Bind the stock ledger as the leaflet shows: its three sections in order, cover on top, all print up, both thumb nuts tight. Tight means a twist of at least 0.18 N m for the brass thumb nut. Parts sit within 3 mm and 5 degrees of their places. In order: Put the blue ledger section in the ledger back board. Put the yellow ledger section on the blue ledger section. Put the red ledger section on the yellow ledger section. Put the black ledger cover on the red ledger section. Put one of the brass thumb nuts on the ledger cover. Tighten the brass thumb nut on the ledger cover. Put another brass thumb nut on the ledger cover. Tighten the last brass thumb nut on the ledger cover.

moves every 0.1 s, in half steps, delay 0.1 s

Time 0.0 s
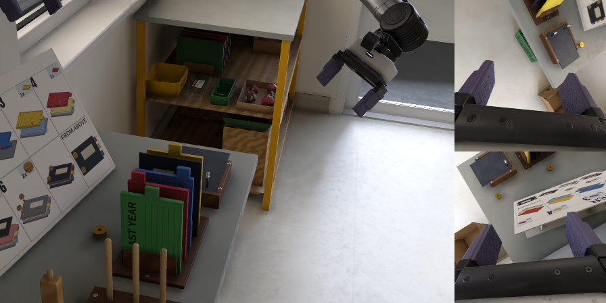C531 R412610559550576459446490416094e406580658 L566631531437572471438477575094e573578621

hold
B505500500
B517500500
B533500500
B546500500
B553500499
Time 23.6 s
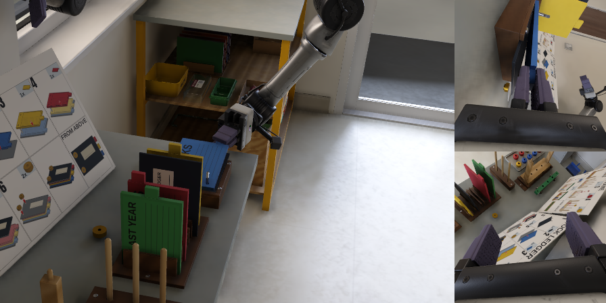C531 R414595515528557423428460444094e411615618 L509683568450509414499401490008e573608608

L500498500500500500510
L500498500500500500505
L500500500
hold
hold
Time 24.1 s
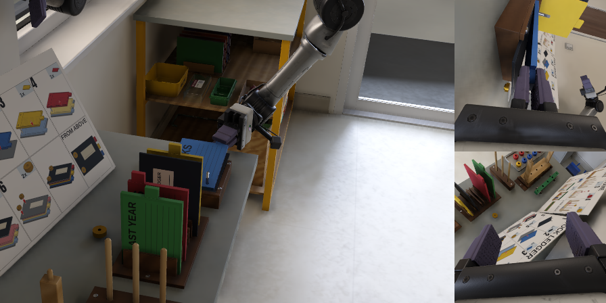C531 R414595515528557423428460444094e411615618 L509683568450509414499401490012e573608608

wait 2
L501500504
L502500510
L503500514
L503500514500500500517
L501502508
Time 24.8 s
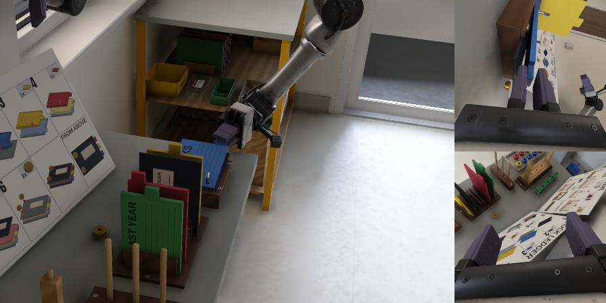C531 R414595515528557423428460444094e411615618 L510683570450509414499400490013e573608609

L501504504
L500506502
L501508504
L503506516
L503500528500500500492
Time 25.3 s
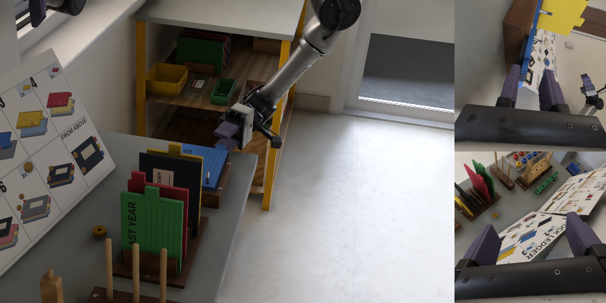C531 R414595515528557423428460444094e411615618 L510685571450509414499400490030e572608609

L504484524506500499500
L502466512512500498500
L502446500518500497500
L499432494526500495500
L494430481531500494500
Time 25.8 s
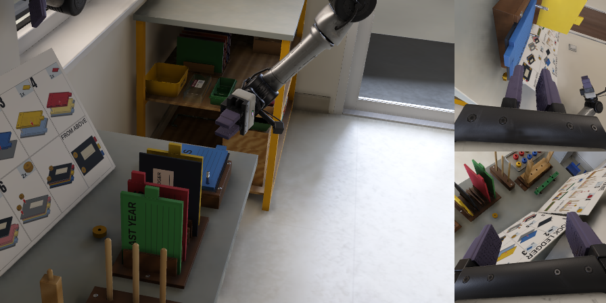C531 R414595515528557423428460444094e411615618 L510676575450519415497402480022e580604613

L491436465533500494500
L485444452534500496500
L482452446534500496500
L484456446534500496500
L484458448532500496500
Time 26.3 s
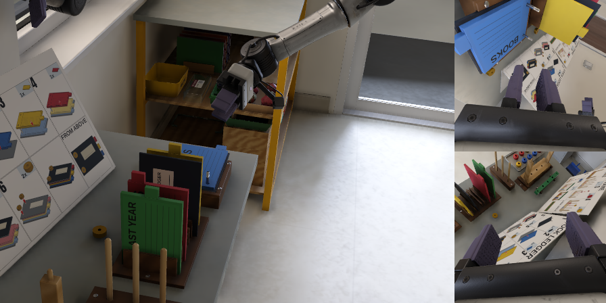C531 R414595515528557423428460444094e411615618 L507661564452547426491414450022e595594615

L484458446532500496500
L483458444533500494500
L483458444537500493500
L483462444537500493500
L483466442537502493500
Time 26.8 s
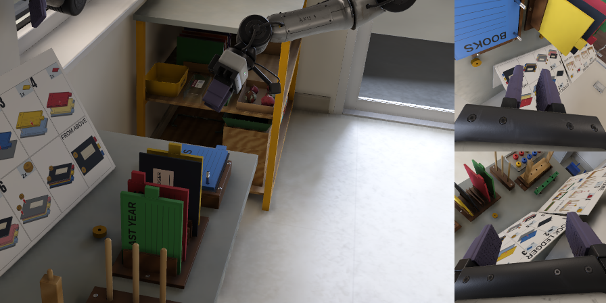C531 R414595515528557423428460444094e411615618 L503650549455570444488433426022e599593598

L481470441537502493500
L479474435537500493500
L477480433536500495500
L478486429536500495500
L477490423537500493500
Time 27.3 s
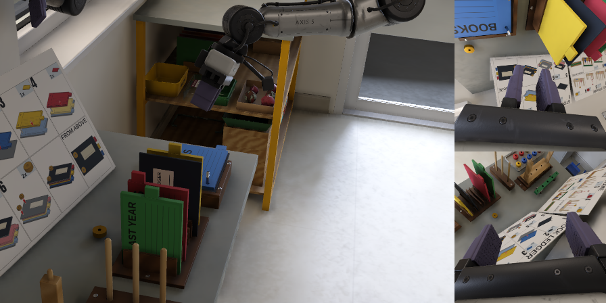C531 R414595515528557423428460444094e411615618 L498643532460587470484461409022e595593572

L475492421537500493500
L475494421536500495500
L478498427534500496500
L481502434529500494500
L486512456520500496500
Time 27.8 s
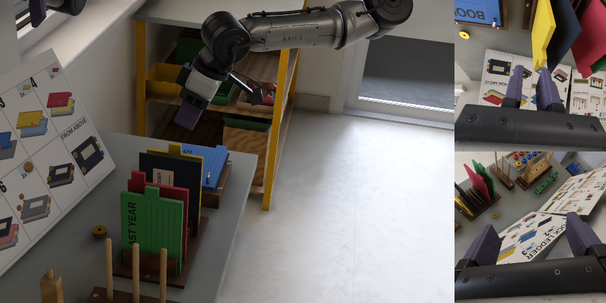C531 R414595515528557423428460444094e411615618 L491641512465594500482493402022e582591549

L492522479510500498500
L499522496
hold
hold
hold
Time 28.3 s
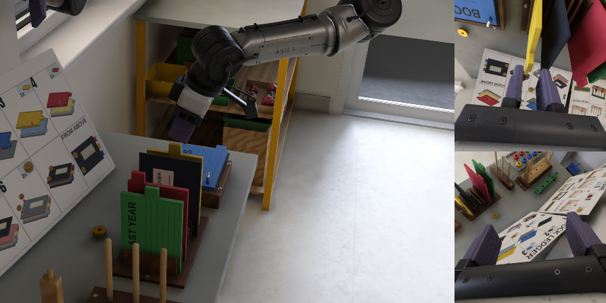C531 R414595515528557423428460444094e411615618 L490645507467594506482500402022e576591545

hold
hold
L496510501
L492522501
L489534504
L486538503
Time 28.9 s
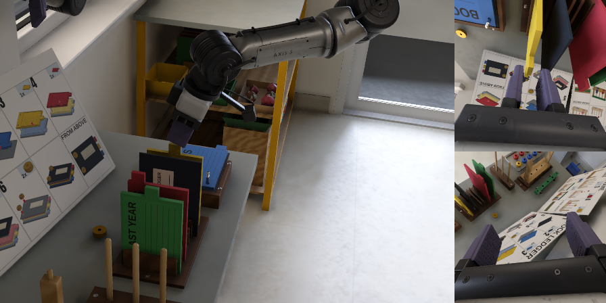C531 R414595515528557423428460444094e411615618 L489648507467594506482500402022e575592545

L488532502
L492520501
L496510501
hold
hold
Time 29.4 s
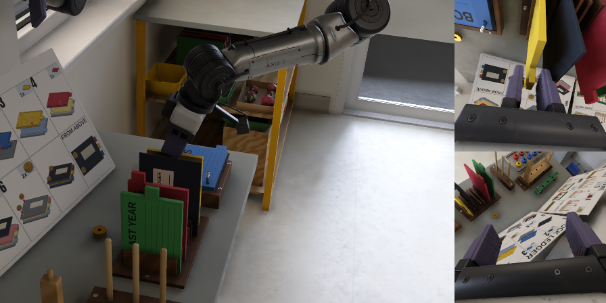C531 R414595515528557423428460444094e411615618 L487654508467594506482500402022e571594546

L502500500500498500478
hold
L500502500
hold
hold
hold
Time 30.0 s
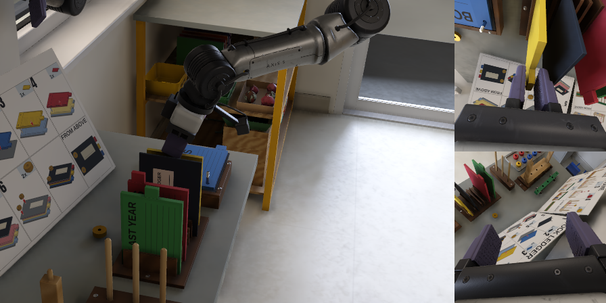C531 R414595515528557423428460444094e411615618 L487654508466594506483500401011e571594546

hold
hold
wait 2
L500480500
L500460500
L500438498
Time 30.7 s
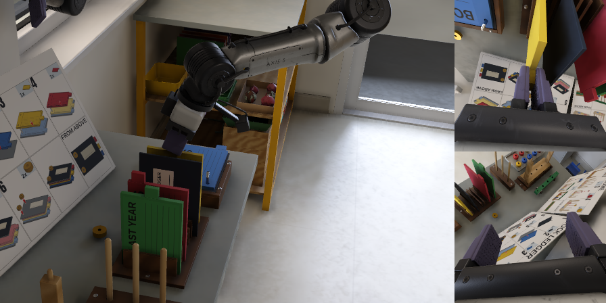C531 R414595516528557423428460444094e411615618 L487652508467594506483500401008e571594546

L500426502498502500500
L503422516492500501500
L506428533482500503500
L512456553472500505500
L514484564467500506500
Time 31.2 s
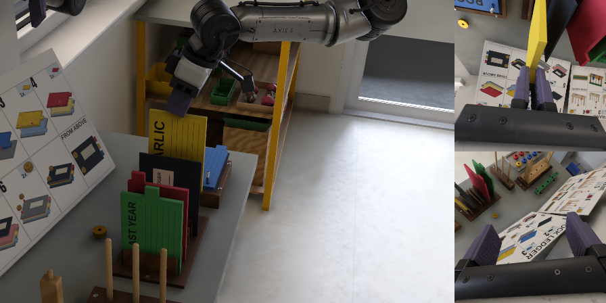C531 R414595515529557423428460444094e411615618 L488633513465594497483490402008e578590545

L513500571465500507500
L513504571465500507500
L513506569465500507500
L513508567463500507500
L512512565463500507500
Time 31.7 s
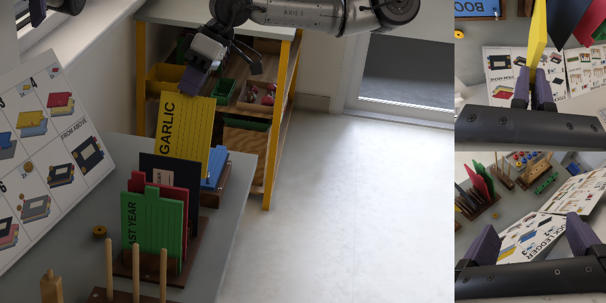C531 R414595515529557423428460444094e411615618 L492633531460585467484458411008e589593561

L514516563463500507500
L514522561462500505500
L513526559462500505500
L510532555463500507500
L512536551462500505500
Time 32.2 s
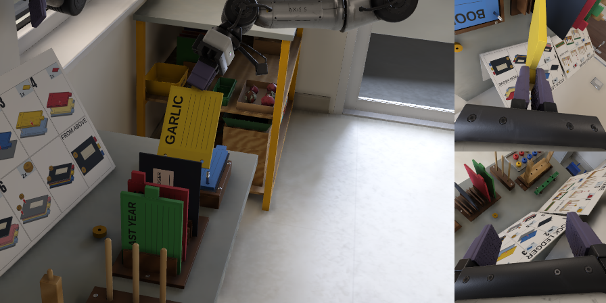C531 R414595515529557423428460444094e411615618 L495639547455566440488429430008e595595585

L511538549462500505500e498502578
L511542547462500505500e491504569
L511544545462500505500e485506558
L510544543462500505500e480510543
L509546539463500507500
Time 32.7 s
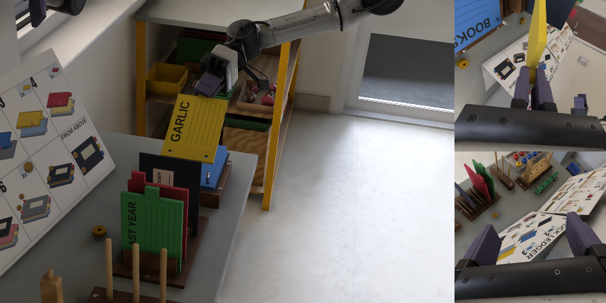C531 R414595516528557423428460444094e411615618 L498650560452540422492410458008e594596605

L509548535463500507500
L506556533462500505500
L503564528464500505500
L501568518471502506500
L501568506478500504500
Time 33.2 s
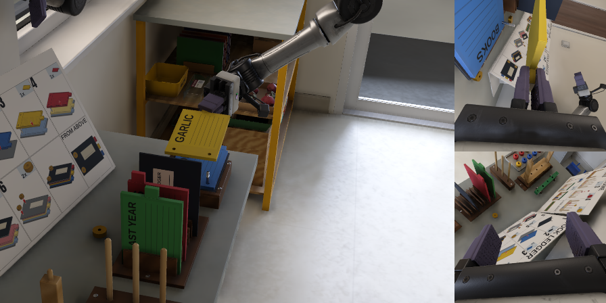C531 R414595516528557423428460444094e411615618 L500666569451509414498401490008e583603609

L502552500488500502500
L500534500
L502516500
hold
L500500500
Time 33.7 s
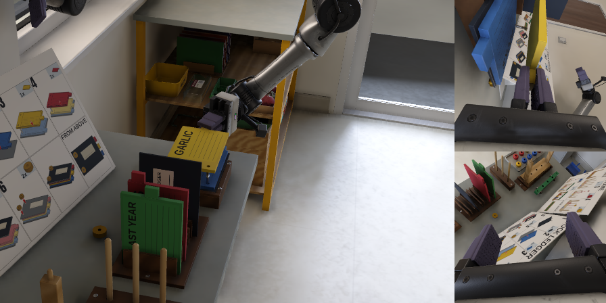C531 R414595515528557423428460444094e411615618 L500676570450502413500400497008e572609607

L500500500498500500500
hold
hold
L500502500
L500508500
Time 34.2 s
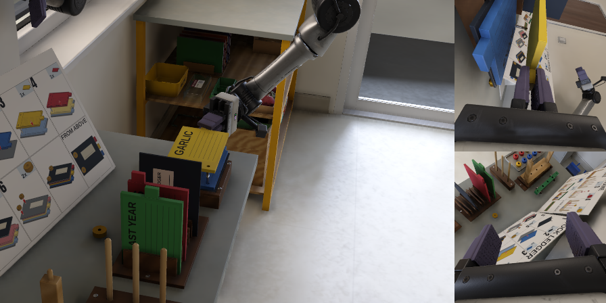C531 R414595515528557423428460444094e411615618 L500676570450502413500400498008e571609607

L498514500
L498518500
L500520500
L502520500
L500512498502500500500
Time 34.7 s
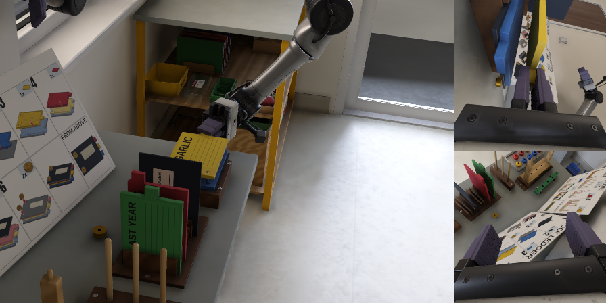C531 R414595515528557423428460444094e411615618 L500680570450502413500400498008e568610606

L500504498506500499500
L502500500508500499500
L502500500508500499500
L500498498506500499500
L498498498506500499500
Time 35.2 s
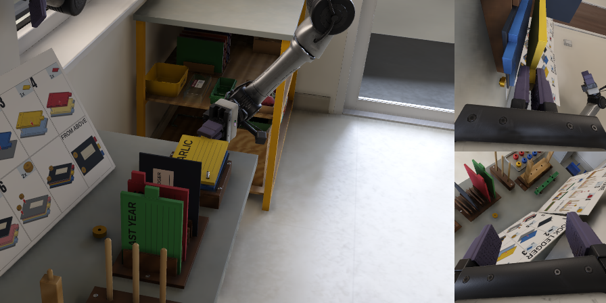C531 R414595515528557423428460444094e411615618 L500681570450508414499400492008e568610606

hold
hold
L500500500500500500510
L500500500500500500505
hold
hold
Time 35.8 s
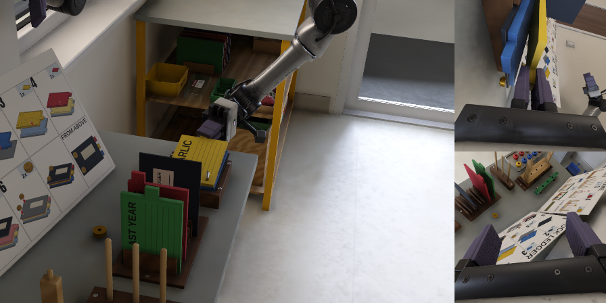C531 R414595515528557423428460444094e411615618 L500681569450510414498401489011e570609606

L500500502
L501500506
L502500512
L503500514
L503502514500500500517
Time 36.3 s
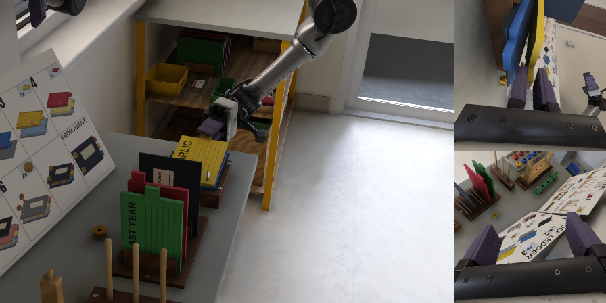C531 R414595515528557423428460444094e411615618 L500681571450510414499401490013e570609607

hold
L501504504
L500506502
L501508504
L503506516
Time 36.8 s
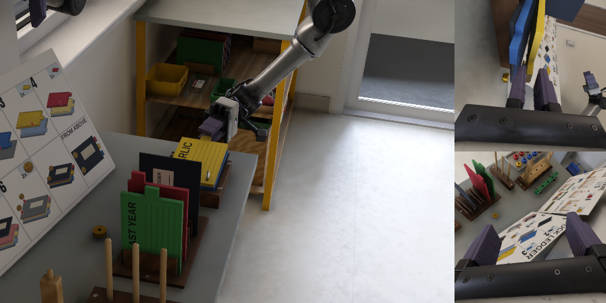C531 R414595515528557423428460444094e411615618 L501682573450510414498401490020e569610608

L505500526500500500493
L503482524506500499500
L502464512512500498500
L501444496520500496500
L497428484528500495500
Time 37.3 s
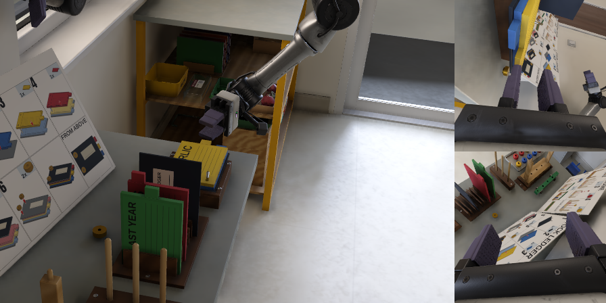C531 R414595516528557423428460444094e411615618 L501679577450514414498401485022e573607611

L491428465533500494500
L485438444535500493500
L480448426536500495500
L479454421536500495500e520492468
L478456419536500495500e513500442
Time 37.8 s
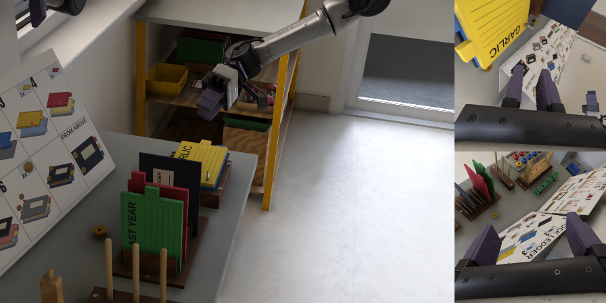C531 R414595515528557423428460444094e411615618 L499662566452542423492410456022e589599611

L478458419536500495500e509504421
L479460421536500495500e504502404
L479460423537500493500e499498388
L478462419537502493500
L478466415537502493500
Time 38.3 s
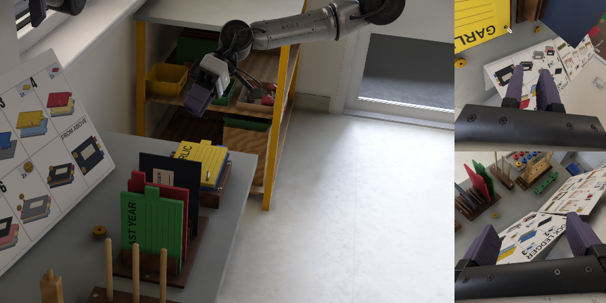C531 R414595515528557423428460444094e411615618 L493651544455567440488430430022e591599589

L477470411539500493500
L476474407540500494500
L473480403536500495500
L475484403535500493500
L473488401533500494500
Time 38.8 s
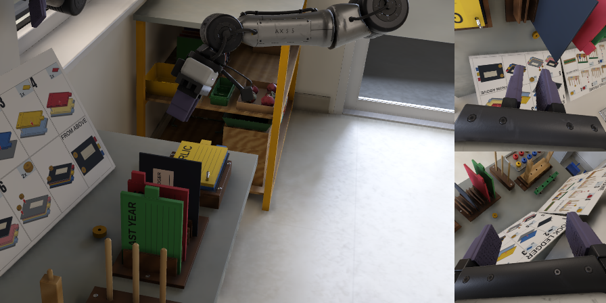C531 R414595515528557423428460444094e411615618 L487643520459585466484457411022e583596559

L473492401532500496500
L473496401532500496500
L475496401531500494500
L477498409528500495500
L479502421524500496500
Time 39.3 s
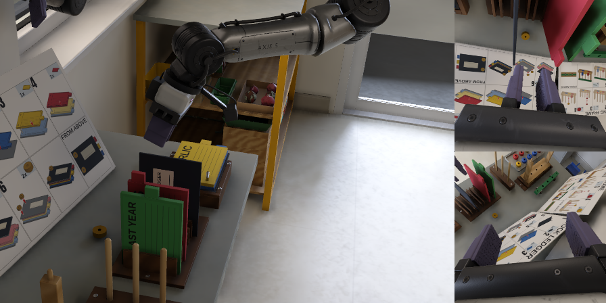C531 R414595515528557423428460444094e411615618 L479641493464593493482486403022e566589536

L486516450518500497500
L493524475
L501522494502498500500
hold
hold
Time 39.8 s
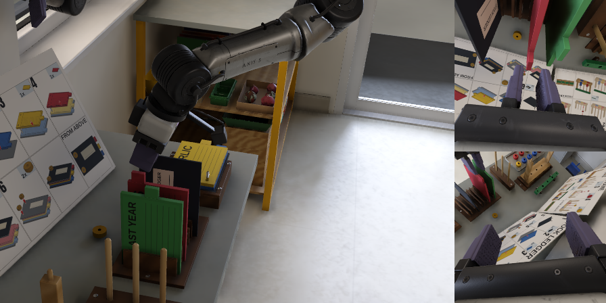C531 R414595516528557423428460444094e411615618 L476645481466594506482500402022e554586529

hold
L496512501
L492524501
L486534503
L486536503
